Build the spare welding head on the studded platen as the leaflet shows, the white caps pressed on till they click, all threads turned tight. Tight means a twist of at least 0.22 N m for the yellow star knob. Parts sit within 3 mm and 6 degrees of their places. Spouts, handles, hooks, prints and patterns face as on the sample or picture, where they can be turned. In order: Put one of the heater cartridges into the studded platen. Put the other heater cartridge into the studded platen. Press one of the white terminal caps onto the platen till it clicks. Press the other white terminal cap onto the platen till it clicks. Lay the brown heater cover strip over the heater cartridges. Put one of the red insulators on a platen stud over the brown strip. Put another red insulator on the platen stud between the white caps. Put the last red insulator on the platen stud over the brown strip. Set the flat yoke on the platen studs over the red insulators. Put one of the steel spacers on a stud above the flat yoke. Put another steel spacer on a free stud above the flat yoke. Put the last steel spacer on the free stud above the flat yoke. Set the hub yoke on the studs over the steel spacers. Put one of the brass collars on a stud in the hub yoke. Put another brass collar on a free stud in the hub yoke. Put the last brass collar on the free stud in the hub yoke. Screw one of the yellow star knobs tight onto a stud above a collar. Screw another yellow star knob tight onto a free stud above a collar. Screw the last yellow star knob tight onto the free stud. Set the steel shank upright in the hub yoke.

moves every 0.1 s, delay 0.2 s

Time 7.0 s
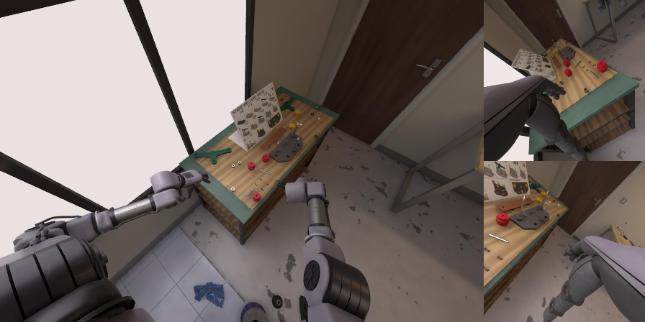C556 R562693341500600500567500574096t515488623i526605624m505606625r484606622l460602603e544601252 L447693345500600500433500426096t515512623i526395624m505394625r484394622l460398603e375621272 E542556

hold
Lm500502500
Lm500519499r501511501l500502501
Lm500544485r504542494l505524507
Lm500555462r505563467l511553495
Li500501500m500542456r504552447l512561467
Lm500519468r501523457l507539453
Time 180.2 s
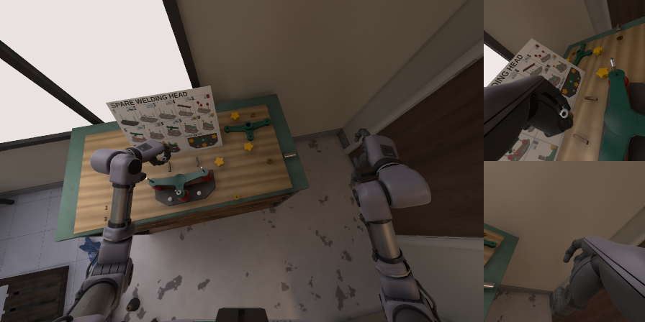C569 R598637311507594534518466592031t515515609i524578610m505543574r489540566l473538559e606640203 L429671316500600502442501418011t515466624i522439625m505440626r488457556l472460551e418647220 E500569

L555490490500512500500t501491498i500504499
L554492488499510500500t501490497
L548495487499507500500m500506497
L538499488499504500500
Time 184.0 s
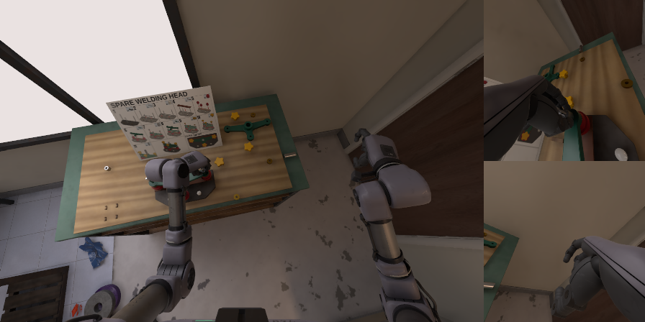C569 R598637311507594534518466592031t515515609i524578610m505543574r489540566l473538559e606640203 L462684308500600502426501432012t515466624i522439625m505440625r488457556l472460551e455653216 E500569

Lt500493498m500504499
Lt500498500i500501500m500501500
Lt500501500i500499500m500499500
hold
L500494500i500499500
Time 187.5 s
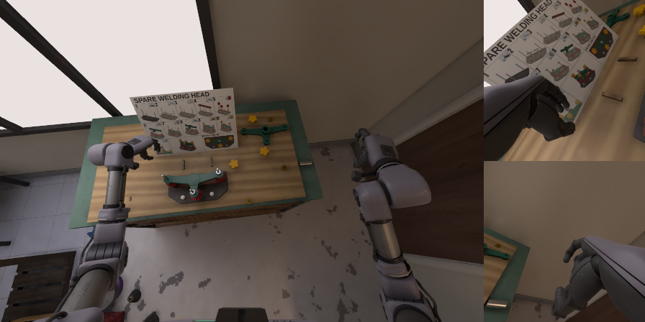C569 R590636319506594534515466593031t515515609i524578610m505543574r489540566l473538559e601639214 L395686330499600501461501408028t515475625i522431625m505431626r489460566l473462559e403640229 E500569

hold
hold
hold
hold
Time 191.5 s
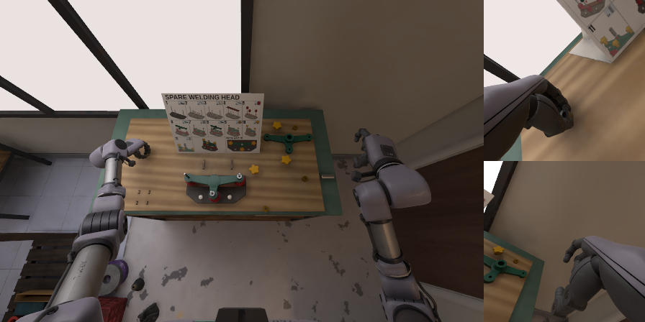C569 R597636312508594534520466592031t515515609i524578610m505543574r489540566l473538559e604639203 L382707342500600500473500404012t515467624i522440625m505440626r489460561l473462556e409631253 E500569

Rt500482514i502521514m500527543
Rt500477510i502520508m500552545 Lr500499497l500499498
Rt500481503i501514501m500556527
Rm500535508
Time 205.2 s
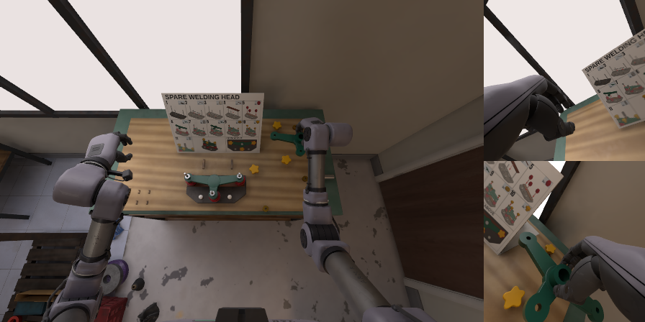C569 R567671344500600500482500598033t514522624i523571626m505570625r488543556l472540551e558644244 L408636315494594534517534408027t515474625i522432626m505433625r489460566l473462559e398639206 E500569

Rt506538485i498478493 B493528510
R496500500 B490539514
B488549518
B486557521
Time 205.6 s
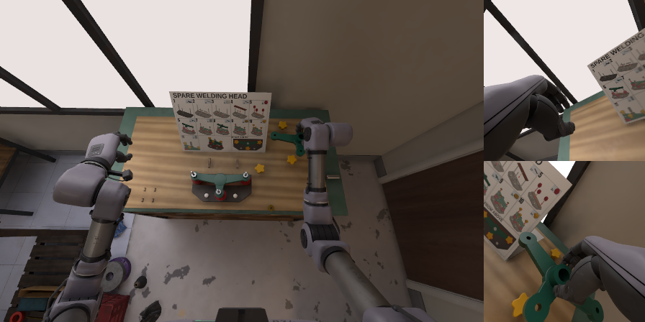C568 R558670346500600500480500598033t515522624i523571626m505570625r488543556l472540551e552643247 L400635314493594534520534408027t515474625i522432626m505433625r489460566l473462559e392638205 E500569

B484563524
B483567525
B483568525
B484567524
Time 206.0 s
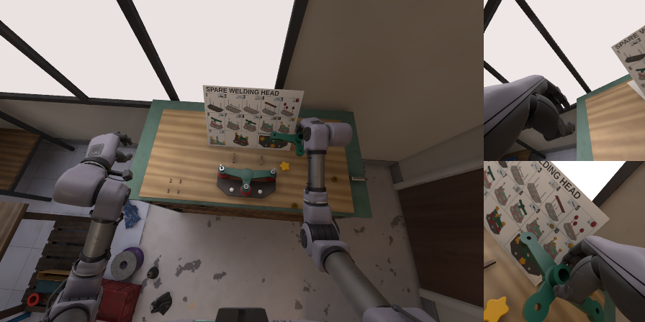C569 R554671344500600500479500598033t515522624i523571626m505570625r488543556l472540551e550644244 L397636310492594533520534408027t515474625i522432626m505433625r489460566l473462559e390639201 E500569

B484564523
B485560523
B486554520
B489546517
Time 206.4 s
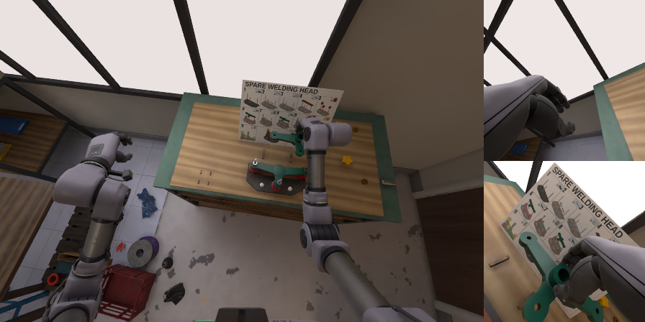C569 R556672342500600500479500598033t515522624i523571626m505570625r488543556l472540551e550645243 L397637309493594534520534408027t515474625i522432626m505433625r489460566l473462559e390640201 E500569

B492535513
B495523509
B497511504
hold
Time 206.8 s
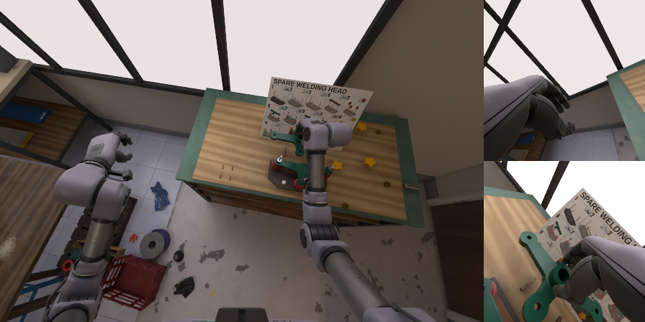C569 R556674340500600500480500598033t515522624i523571626m505570625r488543556l472540551e551646241 L398638308493594534519534408027t515474625i522432626m505433625r489460566l473462559e390641199 E500569

hold
hold
hold
hold
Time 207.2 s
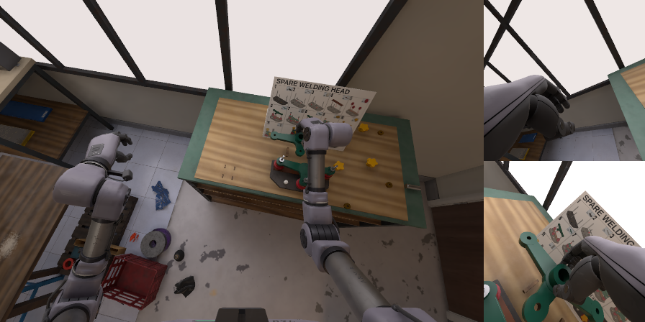C569 R563670346500600500480500598033t515522624i523571626m505570625r488543556l472540551e556643246 L404635314493594534519534408027t515474625i522432626m505433625r489460566l473462559e396638205 E500569

hold
R501489496
R502479489500502500500
R506472474500504500500
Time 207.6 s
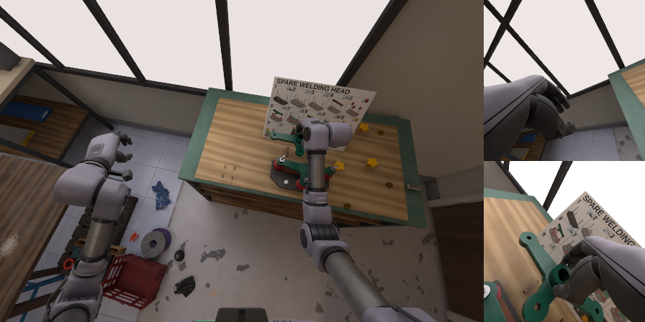C569 R562669345500600500480500598033t515522624i523571626m505570625r488543556l472540551e556643246 L404635314493594534519534408027t515474625i522432626m505433625r489460566l473462559e396638205 E500569

R509472460500506500500
R511478450500506500500
R511485446499507500500
R509496453499506500500
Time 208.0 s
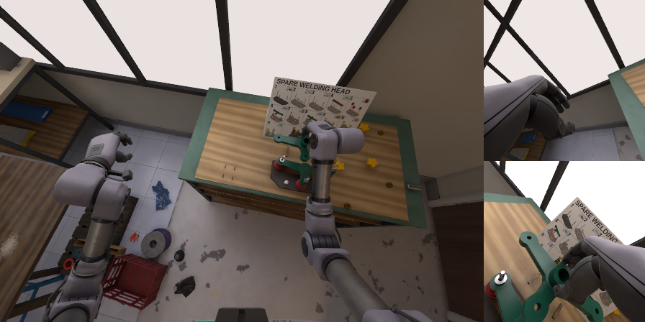C568 R566659331500600501487499599033t515522624i523571626m505570625r488543556l472540551e558647236 L404635314493594534519534408027t515474625i522432626m505433625r489460566l473462559e396638205 E500569

R508504461499504500500
R505510478
R502510492
R500505500
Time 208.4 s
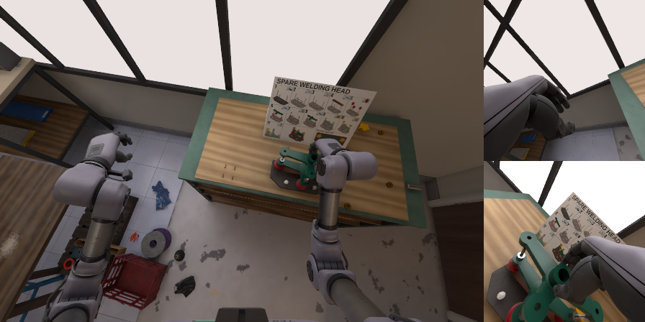C569 R569660315500600500493500600033t515522624i523571626m505570625r488543556l472540551e562651222 L404635314493594533519534408027t515474625i522432626m505433625r489460566l473462559e396638205 E500569

R500501501500501500500
hold
hold
R500499501
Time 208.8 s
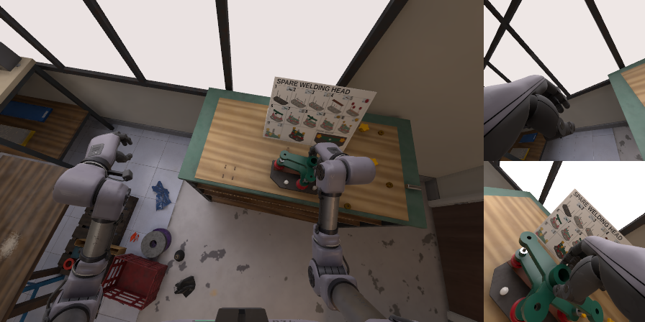C569 R569662315500600500494500600033t515522624i523571626m505570625r488543556l472540551e561651221 L404635314493594534519534408027t515474625i522432626m505433625r489460566l473462559e396638205 E500569

R500500502
R501502502
R501504501
R500504500
R500502500
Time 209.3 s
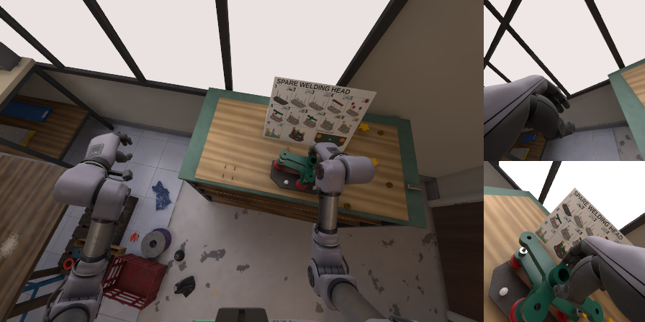C569 R569663316500600500494500600033t515522624i523571626m505570625r488543556l472540551e562651220 L404635314493594534519534408027t515474625i522432626m505433625r489460566l473462559e396638205 E500569

hold
hold
hold
hold
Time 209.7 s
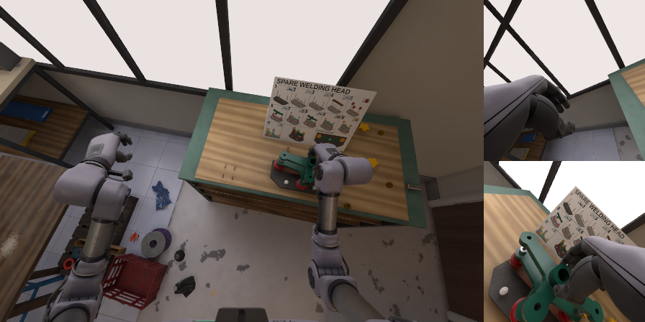C569 R569664315500600500494500600033t515522624i523571626m505570625r488543556l472540551e562651220 L404635314493594534519534408027t515474625i522432626m505433625r489460566l473462559e396638205 E500569

R500503501
R500507501
R500508500
R500506500
R500505500
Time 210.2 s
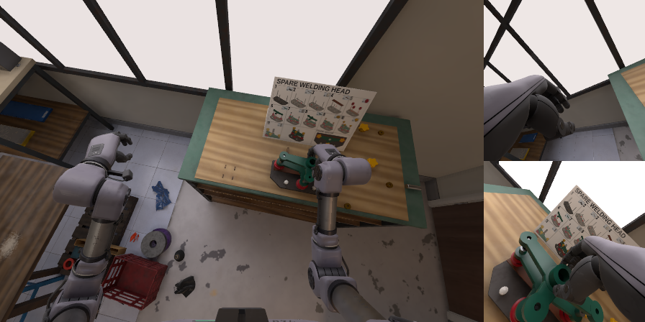C568 R569667316500600500494500600033t515522624i523571626m505570625r488543556l472540551e561651219 L404635314493594534519534408027t515474625i522432626m505433625r489460566l473462559e396638205 E500569

R500505500
R500504501
hold
R500499501
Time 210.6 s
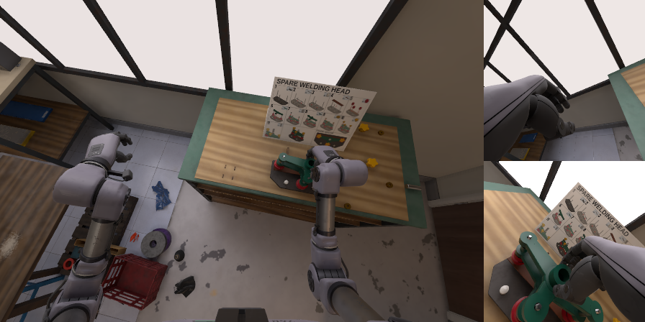C569 R569669315500600500494500600033t515522624i523571626m505570625r488543556l472540551e561651218 L404635314493594534519534408027t515474625i522432626m505433625r489460566l473462559e396638205 E500569

hold
hold
R500502500
R500505500
R500506500
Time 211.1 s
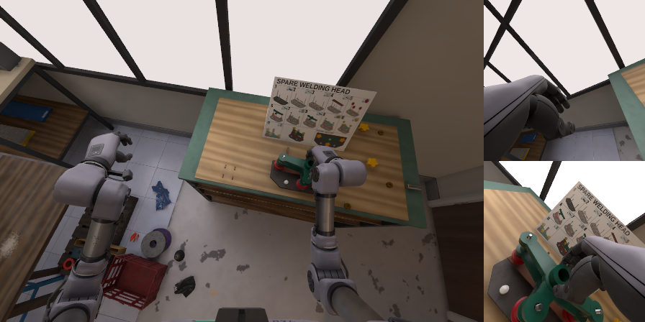C569 R569670316500600500494500600033t515522624i523571626m505570625r488543556l472540551e561651218 L404635314493594534519534408027t515474625i522432626m505433625r489460566l473462559e396638205 E500569

R500504500
hold
hold
R500498501
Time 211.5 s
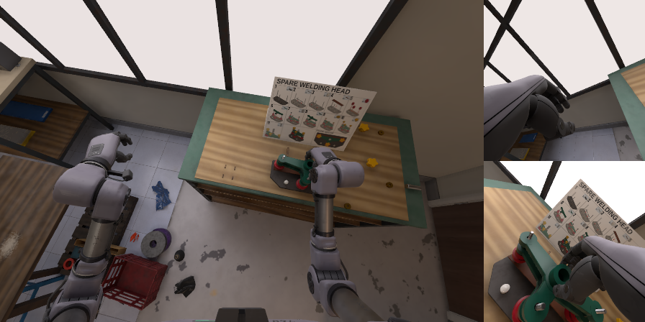C569 R569673315500600500493500600033t515522624i523571626m505570625r488543556l472540551e561651217 L404635314493594534519534408027t515474625i522432626m505433625r489460566l473462559e396638205 E500569

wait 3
R500499501t502520494i499489497m500491497
Rt500499500i500499500m500499500
R500499500i500501500m500501500
R500498500
R500493499t500501500i500501500m500501500
R502485500t500500499i500501500m500501500
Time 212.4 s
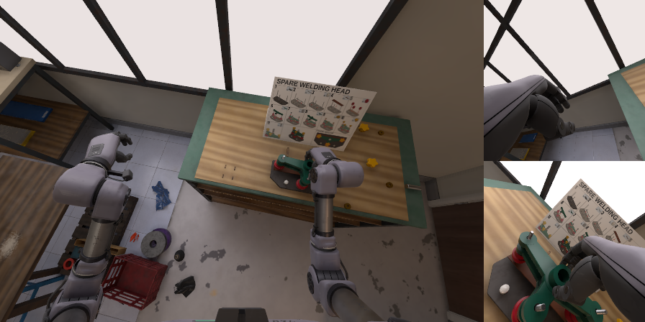C568 R569673316500600500494500600037t515519624i523572626m505571625r488543556l472540551e561651217 L404635314493594534519534408027t515474625i522432626m505433625r489460566l473462559e396638205 E500569

R510472499t500496500i500505500m500505500
R520467498t500493500i501508500m500508500r500498505l500499504
R529486496m500508500r500497506l501498505
R531512496i500503500m500504500r500497507l501498506
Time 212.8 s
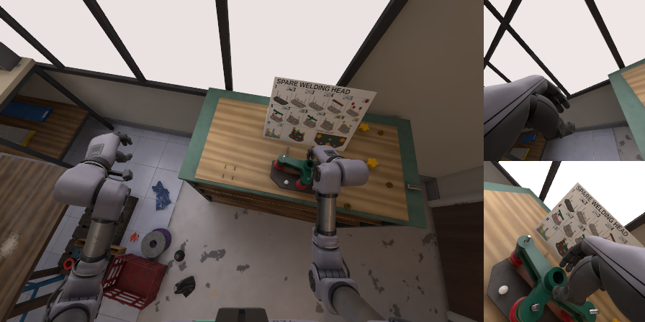C568 R571665315500600500494500600042t515518624i523575626m505575626r488543556l472540551e567650219 L404635314493594534519534408027t515474625i522432626m505433625r489460566l473462559e396638205 E500569

R521529496t500499500r500499505l500499504
R509530498r500500504l500500503
R501520500l500500502
hold
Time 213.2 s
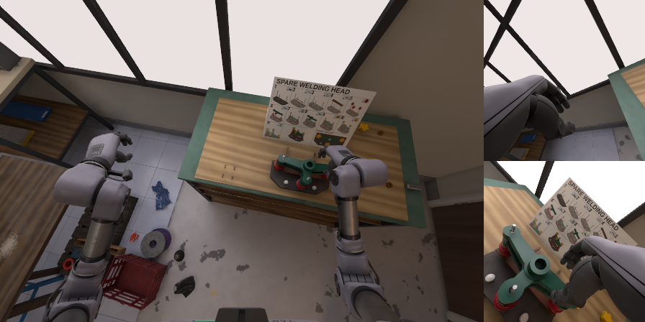C569 R581669314500600500493500600052t515513624i523580626m505580626r489540564l473538558e580648214 L404635314493594534519534408027t515474625i522432626m505433625r489460566l473462559e396638205 E500569

Rr500500501
hold
hold
hold
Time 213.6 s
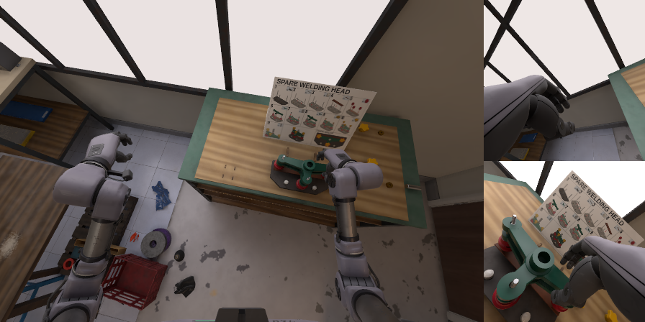C568 R581673314500600500494500600052t515513624i523580626m505580626r489540566l473538559e579649213 L404635314493594534519534408027t515474625i522432626m505433625r489460566l473462559e396638205 E500569

Ri500501500m500499499
Rt500494501i501507501m500489495
Rt500485501i502516501m500474481
Rt500479499i502518500m500467463
Rt501481498i502517498m500477458
Rt500488498m500489470
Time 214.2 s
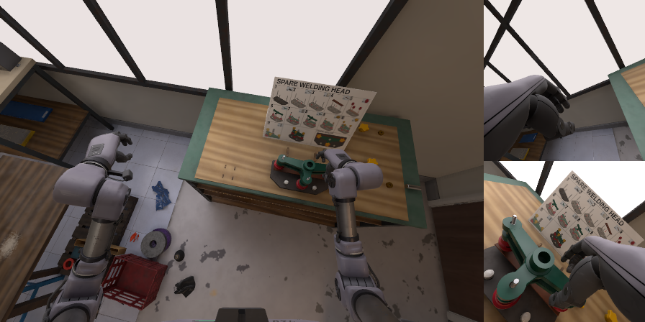C568 R581673314500600500494500600060t515499625i525595627m505554606r489540566l473538559e579649213 L404635314493594534519534408027t515474625i522432626m505433625r489460566l473462559e396638205 E500569

hold
Rm500499495
hold
R505498499t500504501i499494501
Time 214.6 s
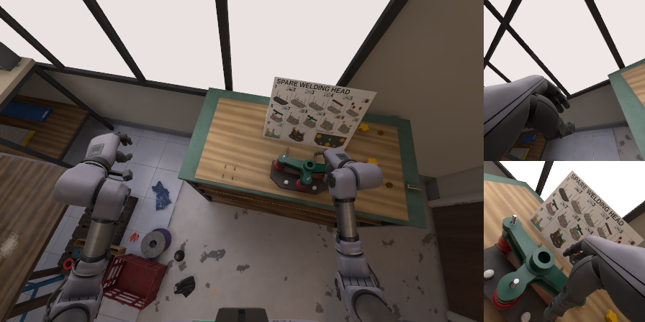C568 R581673314500600500494500600071t515488623i526605625m505543576r489540566l473538559e579649213 L404635314493594534519534408027t515474625i522432626m505433625r489460566l473462559e396638205 E500569

R513493498t500507502i499491501
R528493497500502500500t500510501i499489500
R543496495500504500500t500511501i499490499
R553502493500507500500t500511497i499490494
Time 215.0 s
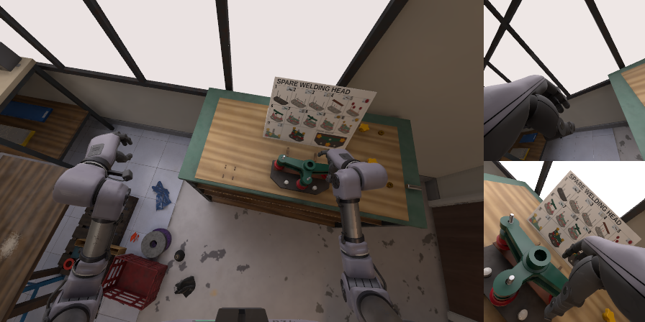C568 R587671314500600500494500600060t515494625i525595626m505544575r489540566l473538559e587646212 L404635314493594534519534408027t515474625i522432626m505433625r489460566l473462559e396638205 E500569

R558506492500509500500t500510493i499490490
R557509493500510501500t500510489i499490487
R556510494501509500500t500510486i499491489
R557512493501510500500t500510490i500496494
